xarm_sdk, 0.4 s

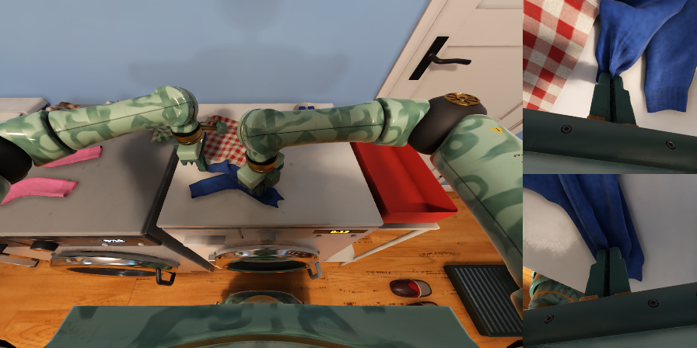R 413 0 875, -1 1 -100, 72 -70 -1, 3. L 505 182 866, -1 -1 -100, -100 -3 1, 3. Base. Head 0 54. Camera 167 0 1295, 58 0 -81, 0 -100 0
right.set_servo_cartesian([413.1, 0.4, 875.2, -179.4, -0.1, 45.7])
right.set_gripper_position(21)
left.set_servo_cartesian([504.9, 182.2, 865.6, 179.5, -0.5, -88.3])
left.set_gripper_position(25)
base.move(0.0, 0.0, 0.0)
head.move(0.0, 54.3)

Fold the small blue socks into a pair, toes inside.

right.set_servo_cartesian([412.7, -1.5, 882.6, -179.5, -0.2, 45.7])
right.set_gripper_position(45)
left.set_servo_cartesian([500.4, 183.3, 877.0, 179.4, -0.6, -88.3])
left.set_gripper_position(13)
base.move(0.1, 0.0, 0.0)
